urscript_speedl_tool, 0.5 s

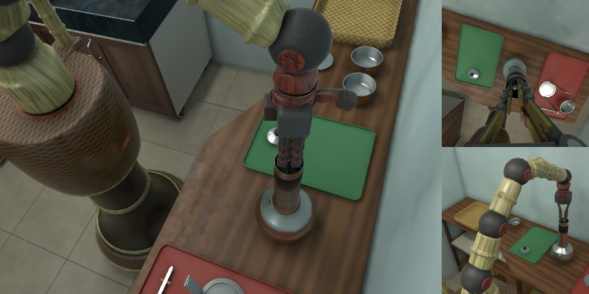R 60 597 349, -1 100 -4, -9 -4 -100, 11. Base. Camera 930, -11 84 53, 99 13 0

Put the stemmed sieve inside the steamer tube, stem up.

speedl(in_tool([0.000, 0.000, 0.025, 0.00, 0.00, 0.00]), a=5)
rq_move(240)
set_base([0.000, 0.000, 0.000])
